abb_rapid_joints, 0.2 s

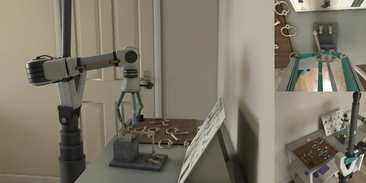R joints 108 71 -94 90 -86 98 -40, 523 -409 148, 0 1 -100, -50 -86 -1, 24, tips 0 -9 200, 13 8 200, -26 15 200. Torso joints 289. Camera 897 -1583 485, -28 95 -16, 96 28 -3
MoveAbsJ [108.1,70.6,-94.4,90.0,-85.6,97.9,-40.2], vmax, fine, tool0;
g_MoveTo 23.6;
Set_thumb [0.0,-9.4,199.8];
Set_index [13.3,7.7,199.7];
Set_middle [-25.7,14.9,199.7];
Set_torso [289.2];

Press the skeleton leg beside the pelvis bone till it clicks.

g_MoveTo 16.9;
Set_thumb [0.0,-3.4,199.8];
Set_index [8.3,4.7,199.7];
Set_middle [-25.6,15.4,199.8];
